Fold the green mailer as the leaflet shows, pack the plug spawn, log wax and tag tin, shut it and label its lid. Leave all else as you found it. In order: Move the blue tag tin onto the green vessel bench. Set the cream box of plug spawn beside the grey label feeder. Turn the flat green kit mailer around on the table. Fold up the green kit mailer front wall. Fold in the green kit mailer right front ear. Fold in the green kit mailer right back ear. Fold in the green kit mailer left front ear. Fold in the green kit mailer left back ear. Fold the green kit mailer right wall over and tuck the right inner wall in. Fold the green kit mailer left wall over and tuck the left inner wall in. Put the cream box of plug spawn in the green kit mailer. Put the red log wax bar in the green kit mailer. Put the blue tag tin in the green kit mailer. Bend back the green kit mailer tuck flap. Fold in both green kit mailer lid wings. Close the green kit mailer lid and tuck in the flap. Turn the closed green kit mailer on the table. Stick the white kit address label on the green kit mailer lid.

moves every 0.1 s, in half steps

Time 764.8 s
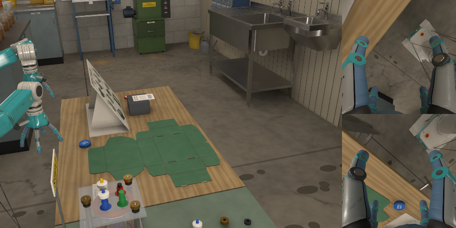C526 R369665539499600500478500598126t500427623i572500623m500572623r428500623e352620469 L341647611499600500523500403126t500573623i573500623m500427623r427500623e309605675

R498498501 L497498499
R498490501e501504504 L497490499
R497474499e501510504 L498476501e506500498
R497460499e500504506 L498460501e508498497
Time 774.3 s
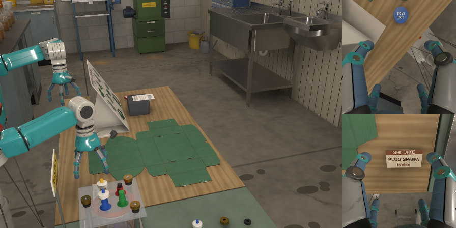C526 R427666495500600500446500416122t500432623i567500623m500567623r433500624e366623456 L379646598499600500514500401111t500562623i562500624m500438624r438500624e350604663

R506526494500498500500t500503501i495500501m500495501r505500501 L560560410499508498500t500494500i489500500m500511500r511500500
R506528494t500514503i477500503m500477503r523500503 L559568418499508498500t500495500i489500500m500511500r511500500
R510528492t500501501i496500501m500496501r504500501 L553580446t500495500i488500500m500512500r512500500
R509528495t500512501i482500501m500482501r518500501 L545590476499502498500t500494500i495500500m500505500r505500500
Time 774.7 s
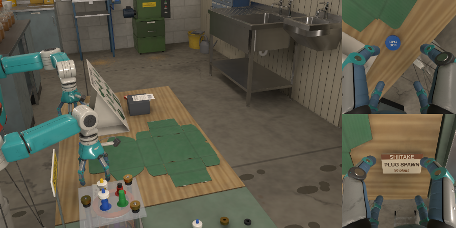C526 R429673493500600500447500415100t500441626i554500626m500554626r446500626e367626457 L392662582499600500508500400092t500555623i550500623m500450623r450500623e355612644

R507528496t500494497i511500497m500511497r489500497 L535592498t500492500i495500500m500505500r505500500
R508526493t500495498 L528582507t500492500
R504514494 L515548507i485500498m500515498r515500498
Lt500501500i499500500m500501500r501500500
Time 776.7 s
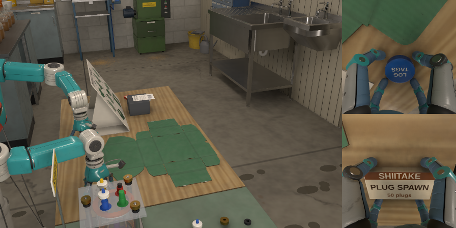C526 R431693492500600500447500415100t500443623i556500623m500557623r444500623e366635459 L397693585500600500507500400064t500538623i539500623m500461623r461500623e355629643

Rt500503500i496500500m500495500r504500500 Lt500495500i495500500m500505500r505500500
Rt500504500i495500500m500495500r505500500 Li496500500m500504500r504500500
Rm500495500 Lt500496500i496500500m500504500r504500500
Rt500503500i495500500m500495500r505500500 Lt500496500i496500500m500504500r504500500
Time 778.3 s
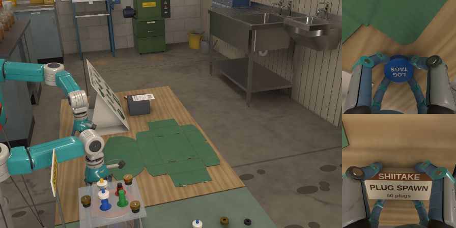C526 R431693492500600501447500415079t500453623i546500623m500545623r456500623e366635459 L396693585500600500507500400048t500530623i530500623m500469623r469500623e355629643

hold
hold
hold
hold
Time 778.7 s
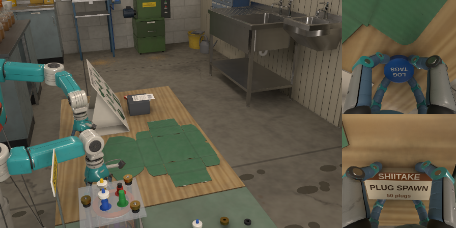C526 R431693492500600501447500415079t500453623i546500623m500545623r456500623e366635459 L396693585500600500507500400048t500530623i530500623m500469623r469500623e355629643

hold
hold
hold
R497492499 L498492501
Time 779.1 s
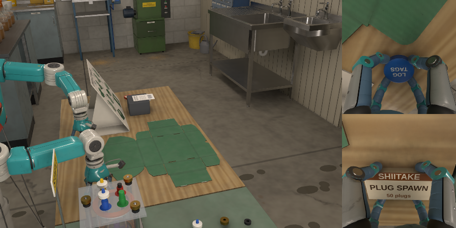C526 R431693492500600500447500415079t500453623i546500623m500545623r456500623e366635459 L396693585500600500507500400048t500530623i530500623m500469623r469500623e355629643

R497484499 L498480501
R498470501 L497466499
R498456501 L497454499
R497444499 L498444501
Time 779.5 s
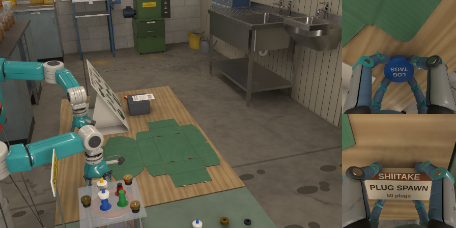C526 R431688492500600501447500415079t500453623i546500623m500545623r456500623e366632458 L396687584500600500507500400048t500530623i530500623m500469623r469500623e355625643

R497434499 L498438501
R497444499 L497450499
R498470501m501486499 L497472499
Rm501486499
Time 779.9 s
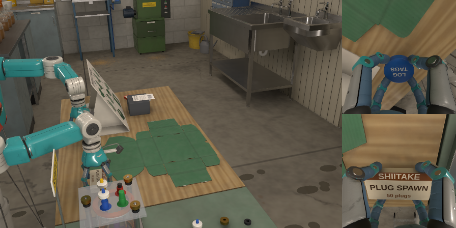C526 R431678492500600501447501415079t500453623i546500623m500545623r456500623e367628457 L396678584500600500507500400048t500530623i530500623m500469623r469500623e355620644

Rm501486499
Rm501487498 L498498501
R497496499m501487498
Rm502487498
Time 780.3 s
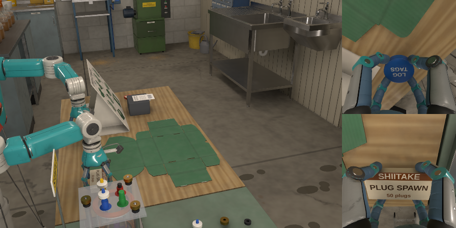C526 R431678492500600501447501415079t500453623i546500623m500545623r456500623e367628458 L396678585500600500507500400048t500530623i530500623m500469623r469500623e355620644

Rm502487498 L496496501
Rm502487498
Rm502487498
Rm502487498
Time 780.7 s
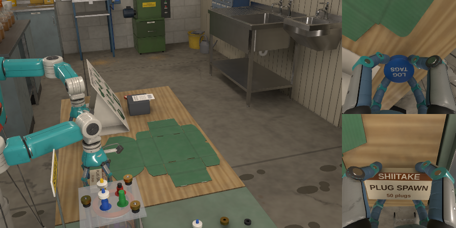C526 R431678492500600501447500415079t500453623i546500623m500545623r456500623e367628457 L396678585500600500507500400048t500530623i530500623m500469623r469500623e355620644

Rm502487498
R496494501500502500500m502487498 L495492498
R482476515503518501500m502487498 L480456490m501513496
R464456531507536502500m502487498 L461414484500496500500m501513496
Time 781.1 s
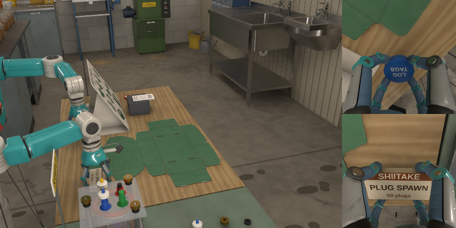C526 R430677493499600501443501418079t500453623i546500623m500545623r456500623e366627457 L395674584500600500507500400048t500530623i530500623m500469623r469500623e355618644

R454444539509546501500m502487498 L449398492497480499500m501513496
R452444540511548501500m502487498 L448404509496462499500m501513496
R455446541511548502500m502487498 L455422530494446500500m501513496
R455446541510548505500m502487498e496494493 L462440543494436500500m502513496
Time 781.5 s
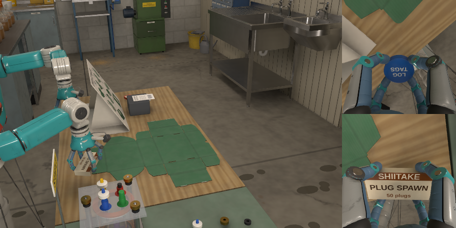C526 R421665502501600508418505443079t500453623i546500623m500545623r456500623e364624453 L385655586501600497533497405048t500530623i530500623m500469623r469500623e354608652

R452444540510548503500m502487498 L466452550492430501500m502513496
R452446540510546503500m502487498 L471458550492430501500m502513496
R452446540510546503500m502487498 L471462552492430501500m502513496
R454446539510548503500m502487498 L471462552492430501500m502513496
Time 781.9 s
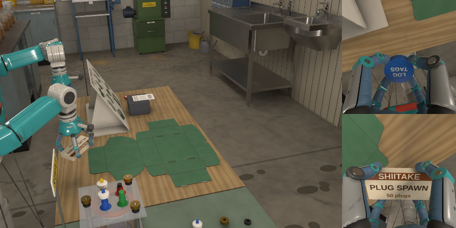C526 R411654511503599514403506475079t500453623i546500623m500545623r456500623e363622452 L379646597504600492575492434048t500530623i530500623m500469623r469500623e348603666

R455444541510548503500m503487498 L471462552494430500500m502513496
R453446542511548502500m503487498 L471462550494432500500m502513496
R452446540511548502500m503487498 L471460550492432501500m502513496
R454446539510548503500m503487498 L471460550492430501500m502513496
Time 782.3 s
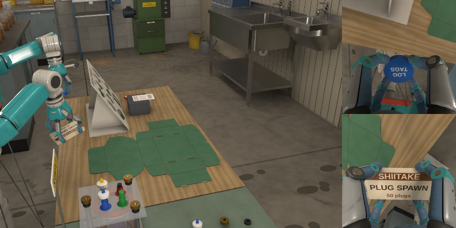C526 R402643520508598520401506511079t500453623i546500623m500545623r456500623e363617452 L373638608508599490598490481048t500530623i530500623m500469623r469500623e341598678

R454446539510548503500m503487498 L471462550494430500500m502513496
R453446542510548505500m503487498r512500499 L473462550494430500500m502513496
R453446542510546505500i485500498m503487498 L471460550492432501500m502513496
R456448538510544503500m503487498 L473462550492434501500m502513496
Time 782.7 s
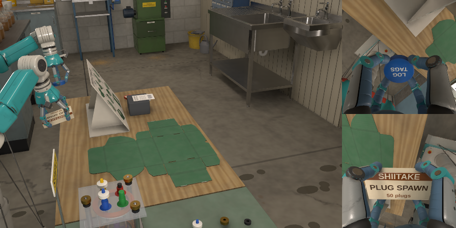C526 R393633528512597522409502541079t500453623i546500623m500545623r456500623e365611455 L368631617513599490596490527048t500530623i530500623m500469623r469500623e331593688

R470466523507530502500m503487498 L481476532496456499500m502513496
Rm503487498 L492490509m502513496
R499498498m503487498 L499496498m502513496
R500498500500500500500m503487498 Lm502513496
